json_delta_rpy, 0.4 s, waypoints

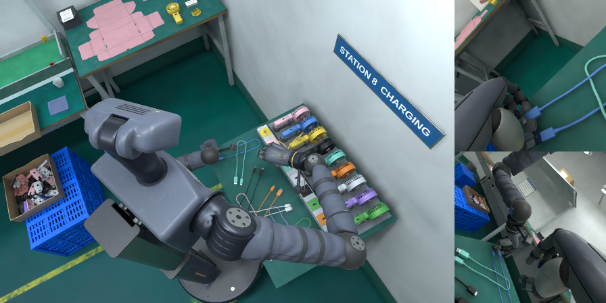R 397 -61 172, 5 58 -81, -43 75 50, 8, tips 15 30 124, 15 64 125, 6 43 74, -10 40 66, -21 39 59. L 338 189 -3, 0 0 -100, -55 -84 0, 4, tips 18 -33 106, 18 -59 108, 7 -44 67, -9 -40 59, -21 -40 54. Base. Camera 19 -386 1224, 26 39 -88, 65 -75 -14

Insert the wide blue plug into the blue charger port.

{"right": {"position": {"x": 0.1, "y": 0.2, "z": 0.0}, "thumb": {"thumb_x": 0.0, "thumb_y": -0.1, "thumb_z": -0.1}, "index": {"index_x": -0.1, "index_y": -0.2, "index_z": 0.0}, "middle": {"middle_x": -0.1, "middle_y": 0.1, "middle_z": 0.2}, "ring": {"ring_x": 0.0, "ring_y": 0.0, "ring_z": 0.2}, "little": {"little_x": 0.3, "little_y": 0.0, "little_z": 0.0}}, "left": {"position": {"x": 0.8, "y": -0.9, "z": 51.4}, "rotation": {"roll": -0.1, "pitch": -0.6, "yaw": 0.0}, "grip": 0.00, "thumb": {"thumb_x": 0.9, "thumb_y": -6.2, "thumb_z": -3.0}, "index": {"index_x": 1.8, "index_y": 7.8, "index_z": -3.6}, "middle": {"middle_x": 0.0, "middle_y": -1.0, "middle_z": -4.0}, "ring": {"ring_x": -0.2, "ring_y": -1.3, "ring_z": -2.6}, "little": {"little_x": -0.1, "little_y": -1.3, "little_z": -2.6}}}
